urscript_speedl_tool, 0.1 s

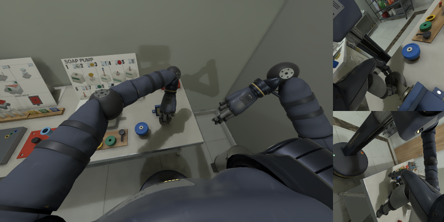R 255 412 273, -22 94 26, -77 0 -64, 96, tips 15 -12 123, 24 105 124, 6 106 125, -10 40 66, -21 39 60. L -8 516 331, 0 100 0, 22 0 98, 41, tips 15 -19 125, 24 -74 126, 6 -75 125, -10 -40 66, -21 -39 60. Base. Head -16 55. Camera 1415, 0 82 57, 100 0 0

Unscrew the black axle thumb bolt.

speedl(in_tool([0.000, 0.000, 0.000, 0.00, 0.00, 0.00]), a=5) # right
rq_move(0) # right
set_thumb([0.000, 0.000, 0.000]) # right
set_index([0.000, 0.000, 0.000]) # right
set_middle([0.000, 0.000, 0.000]) # right
set_ring([0.000, 0.000, 0.000]) # right
set_little([0.000, 0.000, 0.000]) # right
speedl(in_tool([-0.005, 0.003, 0.001, 0.00, 0.01, -0.14]), a=5) # left
rq_move(173) # left
set_thumb([0.000, 0.000, 0.000]) # left
set_index([0.000, 0.018, 0.000]) # left
set_middle([0.000, 0.000, 0.000]) # left
set_ring([0.000, 0.000, 0.000]) # left
set_little([0.000, 0.000, 0.000]) # left
set_base([0.000, 0.000, 0.00])
set_head([0.00, 0.00])
